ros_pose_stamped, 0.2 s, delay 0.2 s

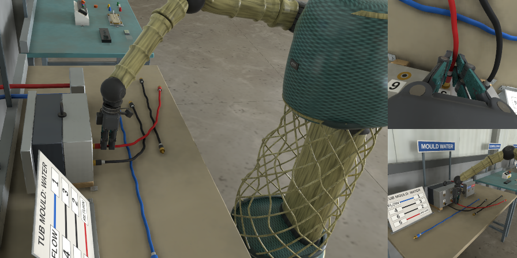R 925 24 68, 8 0 -100, 1 100 0, 12. Camera 1036 1191 925, -30 -78 -54, -95 28 12
pose: {position: {x: 0.9249, y: 0.0237, z: 0.0678}, orientation: {x: 0.005, y: 0.999, z: -0.001, w: 0.042}}
gripper: {position: 0.0121}

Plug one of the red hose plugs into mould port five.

pose: {position: {x: 0.9357, y: 0.0231, z: 0.0692}, orientation: {x: 0.004, y: 0.999, z: 0.000, w: 0.050}}
gripper: {position: 0.0000}
